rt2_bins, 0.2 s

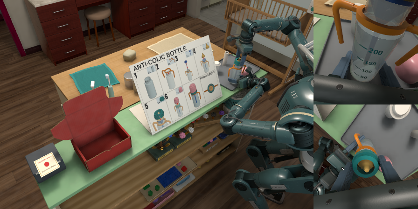R 430 -162 154, 1 0 -100, 63 -78 1, 54. L 435 -166 28, 83 -41 -38, -44 -90 1, 52. Base. Camera 210 1079 928, 38 -62 -69, -85 -53 0

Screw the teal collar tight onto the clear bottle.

0 128 128 123 128 128 128 137 128 128 128 128 128 128 157 128 128 128
